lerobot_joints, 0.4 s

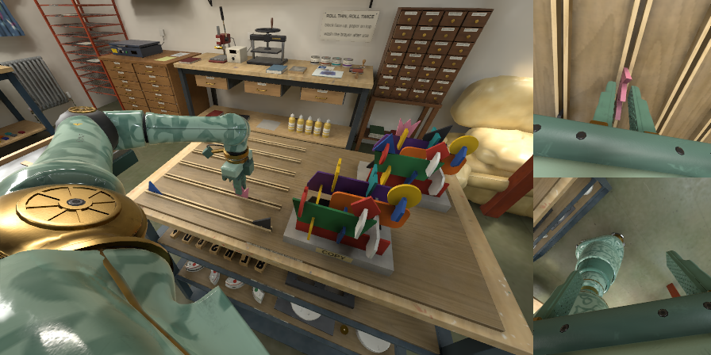R joints 150 63 -124 124 154 -112 91, 354 -289 293, 0 0 -100, 0 -100 0, 110. L joints 64 83 -71 106 110 -94 -14, 391 464 60, 0 0 -100, 91 43 0, 18. Torso joints 357. Base. Head 46 41. Camera 118 61 522, 52 54 -66, 72 -69 0
{"right_j1.pos": 150.4, "right_j2.pos": 63.0, "right_j3.pos": -123.5, "right_j4.pos": 124.3, "right_j5.pos": 154.0, "right_j6.pos": -111.6, "right_j7.pos": 90.9, "right_grip.pos": 100, "left_j1.pos": 64.1, "left_j2.pos": 82.7, "left_j3.pos": -71.4, "left_j4.pos": 105.8, "left_j5.pos": 110.5, "left_j6.pos": -93.6, "left_j7.pos": -13.5, "left_grip.pos": 16, "t1.pos": 357.2, "forward.pos": 0.0, "left.pos": 0.0, "turn_left.pos": 0.0, "pan.pos": 46.0, "tilt.pos": 40.9}

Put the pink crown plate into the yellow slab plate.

{"right_j1.pos": 150.4, "right_j2.pos": 63.1, "right_j3.pos": -123.5, "right_j4.pos": 124.3, "right_j5.pos": 154.0, "right_j6.pos": -111.6, "right_j7.pos": 90.9, "right_grip.pos": 100, "left_j1.pos": 64.1, "left_j2.pos": 82.7, "left_j3.pos": -71.4, "left_j4.pos": 105.9, "left_j5.pos": 110.4, "left_j6.pos": -93.6, "left_j7.pos": -13.4, "left_grip.pos": 0, "t1.pos": 357.2, "forward.pos": 0.1, "left.pos": 0.0, "turn_left.pos": 0.0, "pan.pos": 46.0, "tilt.pos": 40.9}
